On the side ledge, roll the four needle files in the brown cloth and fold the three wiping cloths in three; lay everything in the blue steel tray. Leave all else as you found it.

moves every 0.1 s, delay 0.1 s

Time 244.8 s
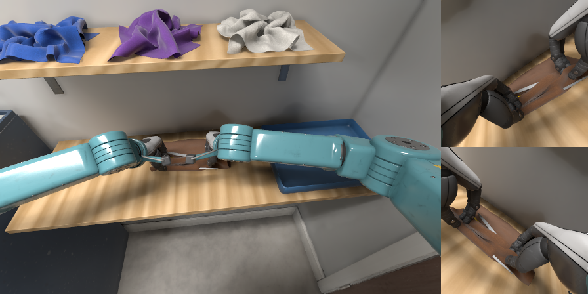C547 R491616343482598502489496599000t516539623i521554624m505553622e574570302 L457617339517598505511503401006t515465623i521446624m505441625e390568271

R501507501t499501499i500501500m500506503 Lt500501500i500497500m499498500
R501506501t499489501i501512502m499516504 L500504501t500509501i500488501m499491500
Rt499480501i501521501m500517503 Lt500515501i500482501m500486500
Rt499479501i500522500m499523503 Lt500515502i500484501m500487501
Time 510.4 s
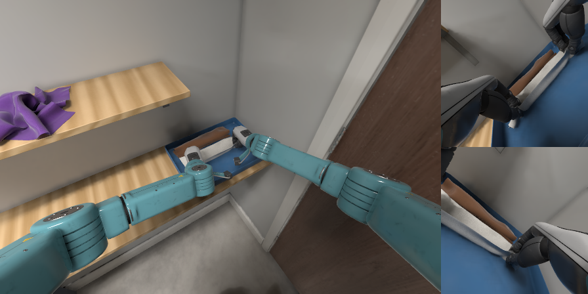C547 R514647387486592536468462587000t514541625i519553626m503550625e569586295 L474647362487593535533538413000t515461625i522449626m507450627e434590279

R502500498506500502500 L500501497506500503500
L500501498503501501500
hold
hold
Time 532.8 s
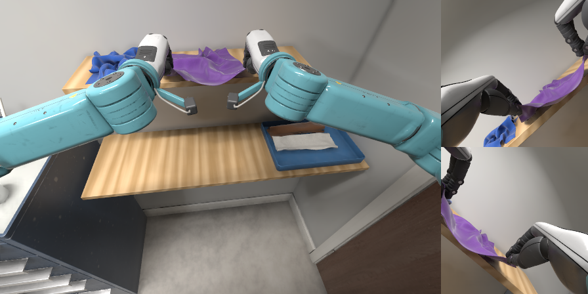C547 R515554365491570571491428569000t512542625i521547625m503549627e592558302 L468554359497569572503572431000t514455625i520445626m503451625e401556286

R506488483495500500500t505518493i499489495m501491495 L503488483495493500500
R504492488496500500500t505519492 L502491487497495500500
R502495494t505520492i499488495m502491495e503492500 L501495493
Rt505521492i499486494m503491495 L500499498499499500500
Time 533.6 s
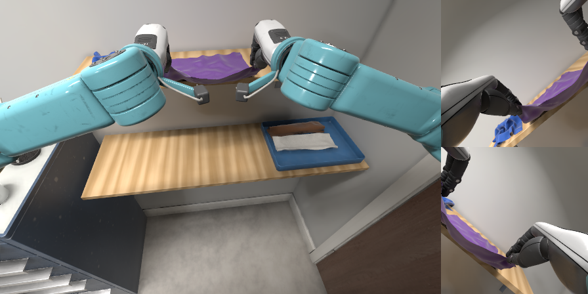C547 R518549358491574567491433574000t513543624i520548625m506550627e594553302 L469549352492574566509567426000t514455625i520445626m503451625e406552290

Rt504525488i498483492m498488493
Rt504526488
Rt504527488
hold
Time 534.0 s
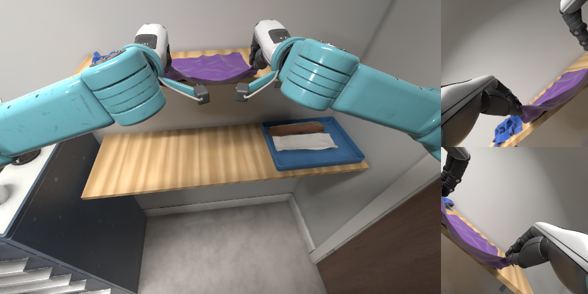C547 R518549358491574567491433574000t515543624i522548625m508550627e594553302 L469549352492574566509567426000t514455625i520445626m503451625e406552290

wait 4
R500494499502500500500 L500494499502500500500
R500486499504500500500 L500487498504500501500
R500479497506500501500 L499479497506500501500
R500476495507500501500 L498475495507500501500
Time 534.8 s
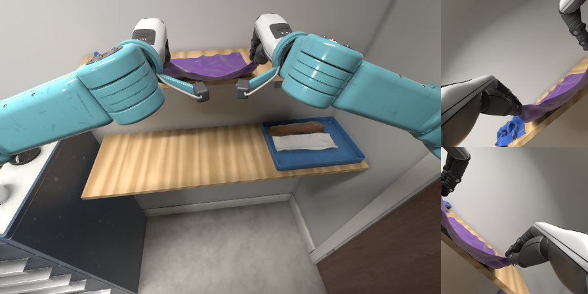C547 R518545358491572569491430571000t515543625i522549625m508550627e594552302 L469546352491572569509570429000t514455625i520445626m503451625e406552290

R500475493508500501500 L496474493508500501500
R500475492508500501500 L496475491508500501500e494488499
R499475490507500501500 L495475490507500501500
R498475488507500501500 L494475488506500501500
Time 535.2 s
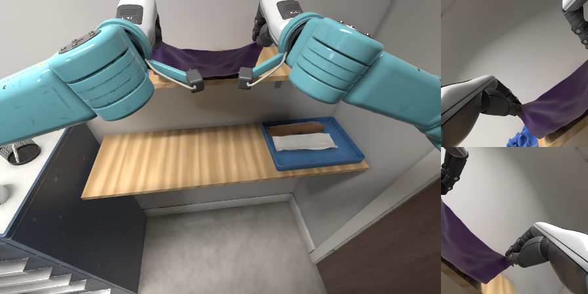C547 R518534355490563577492423563000t515543625i522549625m508550627e593550303 L467534349490563577508577437000t514455625i520445626m503451625e405548290

R495476485506500501500e493488505 L493477485506500501500
R493480484504500501500e490487506 L492480484505500500500i499521491
R492489488501500500500 L492489487501500500500
R494499492497500499500 L493500492497499500500
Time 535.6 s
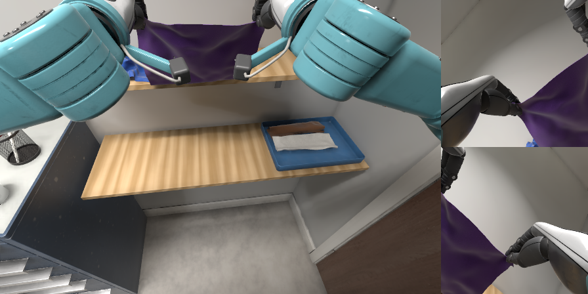C547 R515525349489558581493418557000t515543625i522549625m508550627e591545305 L464525343490557581507582443000t515455625i521446626m503451625e402543289

R495510495494500499500 L495510496494499499500
R496517497493500499500 L495517497493500499500
R495524498493500499500 L495523497492500499500
R495528498492500499500 L495528497492500499500e494510495
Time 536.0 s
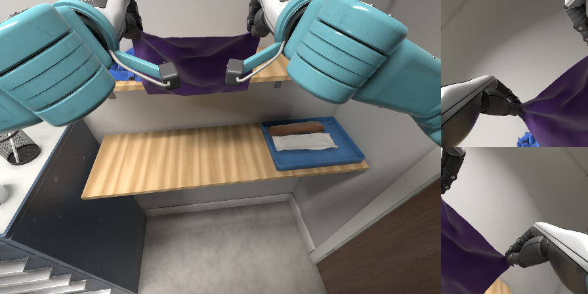C547 R513530347490564576492423564000t515543625i522549625m508550627e587545306 L462530341490564576508577437000t515455625i522446626m503452625e400544288

R496532498492500499500 L496532498492500499500e492512494
R497533498492500499500 L497533498492500499500e495514495
R497534498492500499500 L498534498492500499500e496516495
R498534498492500499500 L498534498492500499500e496516494
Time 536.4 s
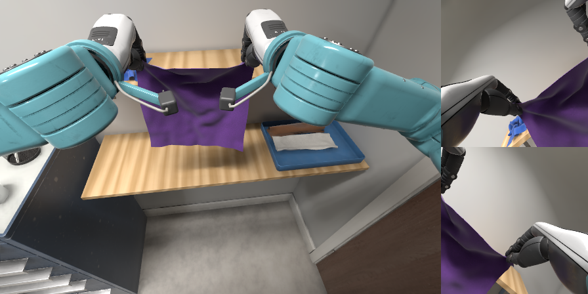C547 R512544346491572568491431572000t515543625i522549625m508550627e586551306 L460544339491573568509569428000t515455625i522446626m503452625e398549286

R499532498492501499500 L498532498492500499500e496514494
R499530497492500499500 L498530498492500499500
R499527498492500499500e501509497 L499527498492500499500
R500527498492500499500e501507497 L499526498492500499500
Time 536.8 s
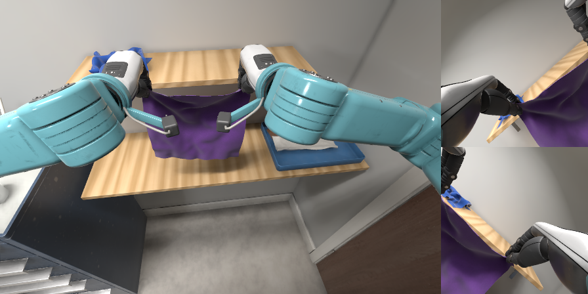C547 R511557345492580560490440579000t515543625i522548625m508550627e586557305 L460557338493580560510560421000t515455625i522446627m503452625e396556283

R500527498492500499500 L500526498492500499500
R499526498492500499500 L500527497492500499500
R499526498492500499500 L500527497492500499500
R499527497492500499500 L500527498492500499500
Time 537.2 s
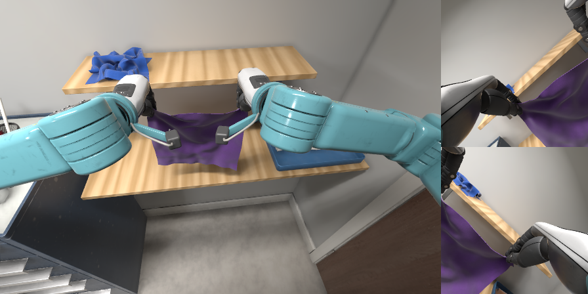C547 R511569343494586550489450586000t515543625i522548625m508550627e587561304 L460569337494586550511550414000t515455625i522446627m503452625e396561281

R500527497492500499500 L500527498492500499500e498507496
R501525497492500499500 L500526498492500499500
R501521498493500499500 L499520498494500499500
R500514499496500500500e502502498 L500514498496500500500
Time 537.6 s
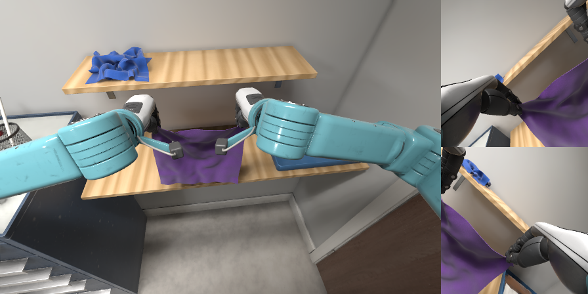C547 R511580342495592540489460591000t515543625i522548625m508550627e587565302 L460580335495592540512540409000t515455625i522446627m503452625e395564279

R500507499498500500500 L500507499498500500500
R500502500
hold
hold
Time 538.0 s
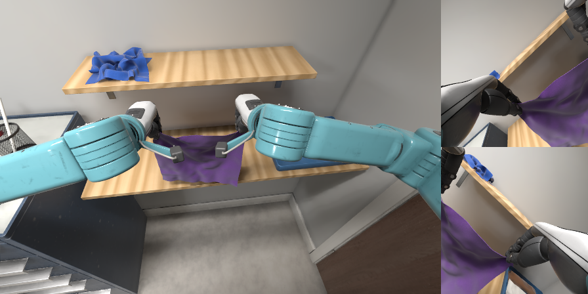C547 R511583342495593537489462592000t515543625i522548625m508550627e587566301 L460583335495593537512538408000t515455625i522446627m503452625e395566279

hold
hold
L500500500
hold
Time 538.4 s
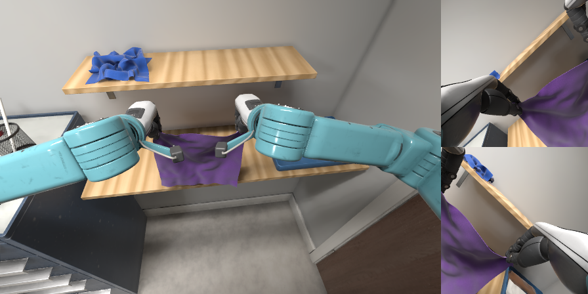C547 R511583341495593537488463592000t515543625i522548625m508550627e587566301 L460583335495593537512538408000t515455625i522446627m503452625e395566279

hold
hold
hold
hold
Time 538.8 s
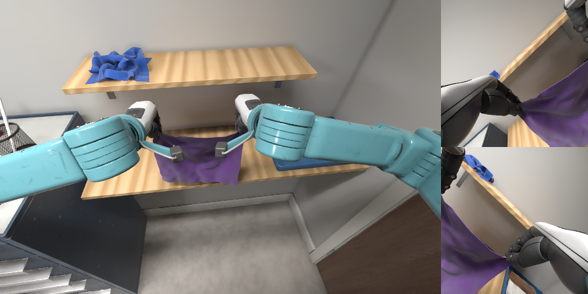C547 R511583342495593537488462592000t515542625i522548625m508550627e588566301 L460583335495593538512538408000t515455625i522446627m503452625e395566279

hold
hold
hold
hold
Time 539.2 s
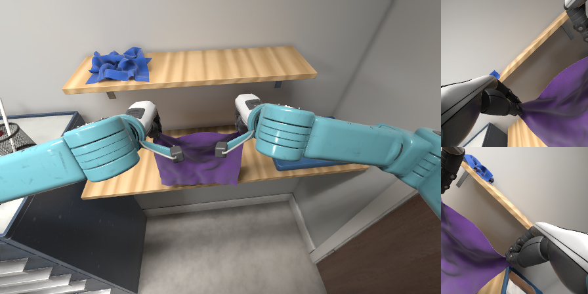C547 R511583342495593537489463592000t515542625i522548625m508550627e587566301 L460583335495593538512538408000t515455625i522446627m503452625e395566279

hold
hold
hold
hold
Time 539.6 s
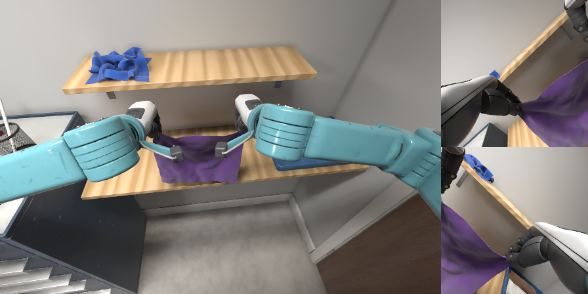C547 R511583341495593537488463592000t515542625i522548625m508550627e587566301 L460583335495593538512538408000t515455625i522446627m503452625e395566279

hold
hold
hold
hold
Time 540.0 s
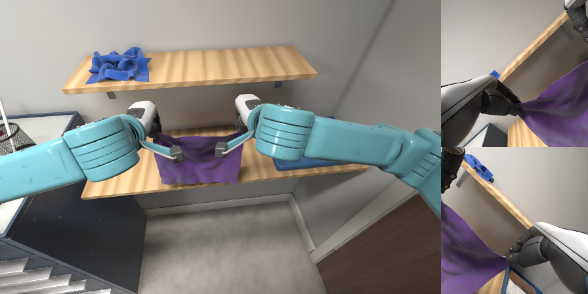C547 R511583341495593537488463592000t515542625i522548625m508550627e587566301 L460583335495593538512538408000t515455625i522446627m503452625e395566279

hold
R500507500499500500500 L500508500499500500500
R500514499 L500517499498500500500
R501522499498500500500 L499525499497500500500
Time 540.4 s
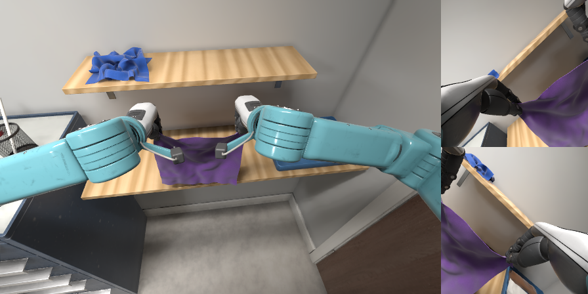C547 R511585341495593536488463592000t515542625i522548625m508550627e588566301 L460585335495593537512537408000t515455625i522446627m503452625e395566278

R501526500497500500500 L499529499497500499500
R501529500497500499500 L499531500497500499500
R501529500497500499500 L499532500497500500500e499510493
R501527501497500500500 L499530500498500500500e499508494
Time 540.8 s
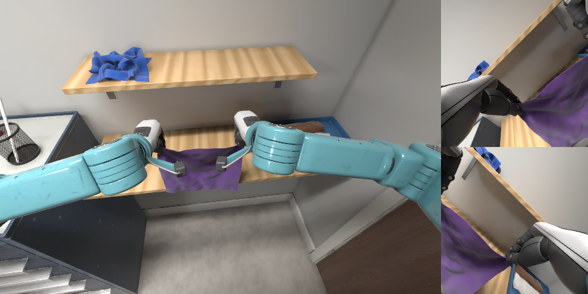C547 R511596341496594533488467594000t515542625i522548625m508550627e589571298 L459597335496595532512533406000t515455625i522446627m503452625e395572275

R501526502498500500500 L499528502498500500500
R500526506498500500500e501506496 L499527506498500499500
R499526511498500500500e499504498 L498526510498500499500
R498526517498500500500 L498526515498500500500
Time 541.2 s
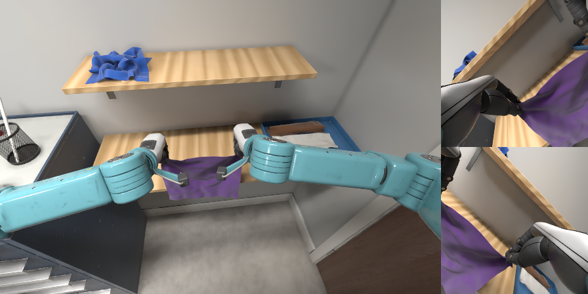C547 R511607343496595530488470595000t515542625i522548625m508550627e589575296 L459609336496595530512530405000t515455625i522446627m503452625e394575273

R498525520498500500500 L498525518498500500500
R498523522498500500500 L497523520498500500500
R497521522 L497521521
R497519522499500500500 L497518521499500499500
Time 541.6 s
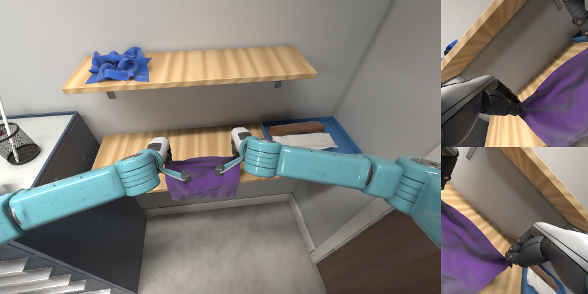C547 R510617351497596526488473596000t515542625i522548625m508550627e587577296 L458619344496596527512527404000t515455625i522446627m503452625e397578273

R498517521 L497517519
R498516520 L497515519e507500505
R498516521 L498515520500500500500
R497515521 L498513521
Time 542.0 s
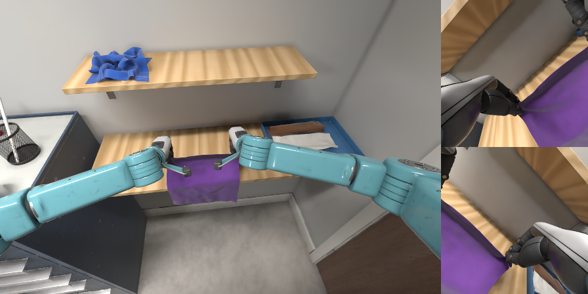C547 R509625360497597526488474596000t515542625i522548625m508550627e583579297 L457627352497597526512526404000t515455625i522446627m503452625e400579274

R497514522e488499505 L497513521
R497512522 L497511521
R497511522 L497510520
R498509521 L498508520
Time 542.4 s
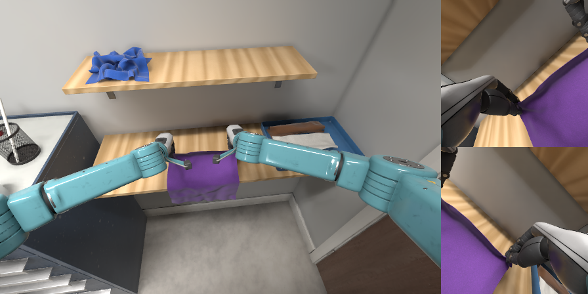C547 R508631369497597526488474596000t515542625i522548625m508550627e577579298 L455632361497597525512526404000t515455625i522446627m503452625e405579277

R498507520 L498506520
R498505520 L498505519501500500500
R497505519501500500500 L498504518
R497504518502500500500 L497503518502500501500
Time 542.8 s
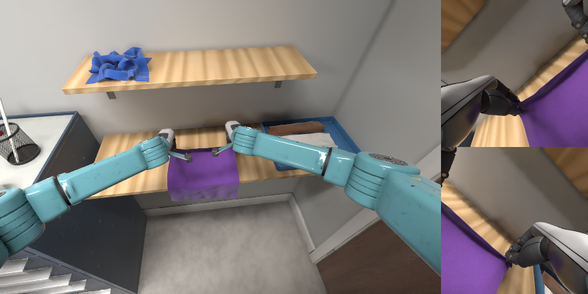C547 R507634378497597526488474596000t515542625i522548625m508550627e571579300 L455635369497597526512526404000t515455625i522446627m503452625e410580280

R498503518502500500500 L498503517
R499503518502500500500 L498503517502500500500e511496507
R498503517502500501500 L498502517502500500500e511495507
R498502517502500500500 L497501516502500500500
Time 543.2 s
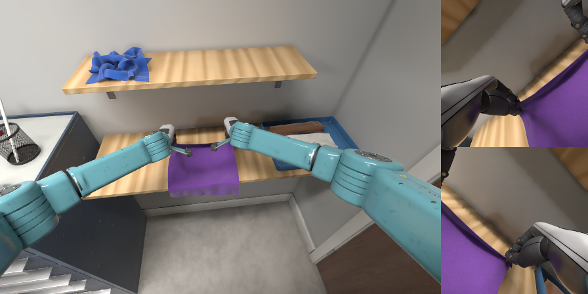C547 R506635386497596528488472595000t515542625i522548625m508550627e565578301 L454636377496596528512528405000t515455625i522446627m503452625e415579283

R498501516502500500500 L498501515502500500500
R498501513 L499501512
R499500509 L499500509
R499500504501500500500 L499500504501500500500
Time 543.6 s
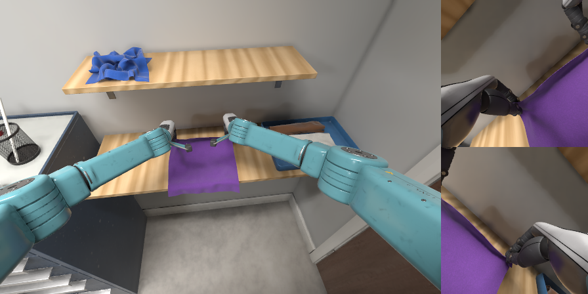C547 R505636392496595530488470595000t515542625i522548625m508550627e558577302 L453636383496595530512530405000t515455625i522446627m503452625e420578285

L499500501
hold
R500500500
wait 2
L500500500
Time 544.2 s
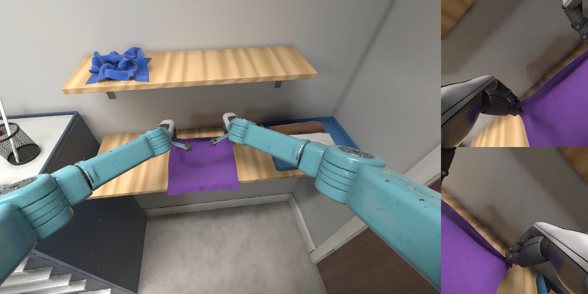C547 R505636393496595531488469594000t515542625i522548625m508550627e557577303 L453636383496595531512531406000t515455625i522446627m503452625e420577285

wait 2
R500500502 L500500501
R500500505 L500499502
R500500505
R500500502501500500500 L500498500501500500500
R501498494502500500500 L500497497502500501500
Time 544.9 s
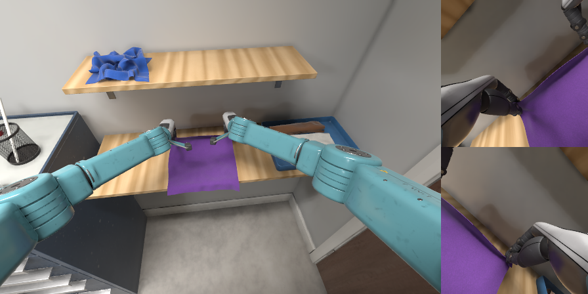C547 R505636394496595531488469594000t515542625i522548625m508550627e555576303 L453636384496595531512531406000t515455625i522446627m503452625e421577286

R502497487503500500500e520504498 L501497493502500501500
R503498483503500501500 L501498490503500500500
R502499483503500501500 L501500488503500500500
R502501482503500501500 L501502487504500501500
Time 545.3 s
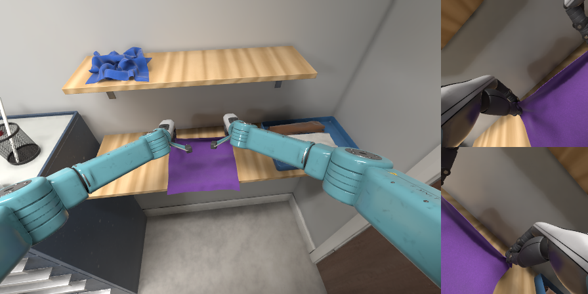C547 R506635391496594534488466593000t515542625i522548625m508549627e562578302 L453635382496594533512533407000t515455625i522446627m503452625e418579284

R502503482504500500500 L502503486504500501500
R503504482504500500500 L502504485503500500500
R502505483503500500500 L502504486503500500500
R502506483 L501506486e493504493
